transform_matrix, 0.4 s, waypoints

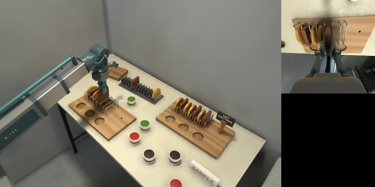R 698 84 923, 0 6 -100, 2 -100 -6, 15. Base. Camera 224 -673 1636, 54 54 -65, 70 -71 0
matrix: 1.000 0.023 -0.004 0.698 0.023 -0.998 0.060 0.084 -0.003 -0.060 -0.998 0.923; gripper: 0.015
base: 0.000 0.000 0.000

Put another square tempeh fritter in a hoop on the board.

matrix: 1.000 0.023 -0.003 0.698 0.023 -0.998 0.060 0.084 -0.001 -0.060 -0.998 0.879
base: -0.001 0.000 0.000
